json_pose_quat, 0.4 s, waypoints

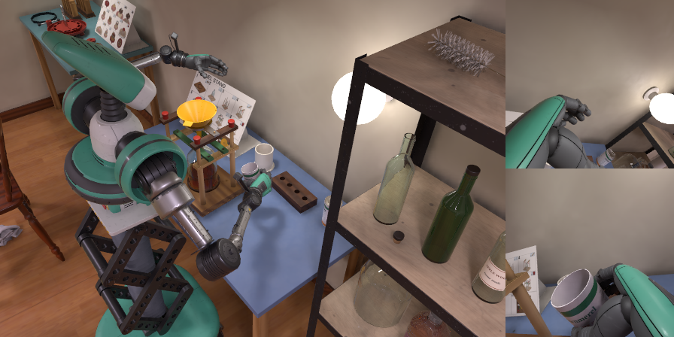R 457 -102 905, 21 83 -52, 97 -10 23, 56, tips 17 10 124, 21 80 125, 4 81 126, -12 82 121, -28 78 110. L 524 235 1192, 0 -98 -21, -100 0 0, 84, tips 15 3 125, 21 -97 126, 4 -96 126, -12 -97 122, -28 -96 107. Base. Camera -311 -1083 2045, 46 59 -66, 79 -61 1
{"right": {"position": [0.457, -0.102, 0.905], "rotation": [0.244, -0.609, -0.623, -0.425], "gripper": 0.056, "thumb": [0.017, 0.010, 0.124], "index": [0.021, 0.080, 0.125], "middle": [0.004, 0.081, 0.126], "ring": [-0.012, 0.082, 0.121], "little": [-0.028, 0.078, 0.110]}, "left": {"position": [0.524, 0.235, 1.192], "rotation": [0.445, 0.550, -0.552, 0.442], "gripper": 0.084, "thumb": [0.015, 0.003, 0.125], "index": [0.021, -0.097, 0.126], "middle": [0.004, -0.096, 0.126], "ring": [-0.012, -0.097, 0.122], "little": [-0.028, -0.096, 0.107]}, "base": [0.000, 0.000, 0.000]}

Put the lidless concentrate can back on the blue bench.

{"right": {"position": [0.433, -0.120, 0.812], "rotation": [0.337, -0.641, -0.530, -0.442], "gripper": 0.041, "thumb": [0.017, 0.042, 0.118], "index": [0.021, 0.064, 0.123], "middle": [0.004, 0.070, 0.123], "ring": [-0.012, 0.079, 0.121], "little": [-0.028, 0.079, 0.109]}, "left": {"gripper": 0.085, "thumb": [0.016, 0.003, 0.125], "middle": [0.004, -0.097, 0.126], "ring": [-0.013, -0.096, 0.122], "little": [-0.028, -0.097, 0.106]}}
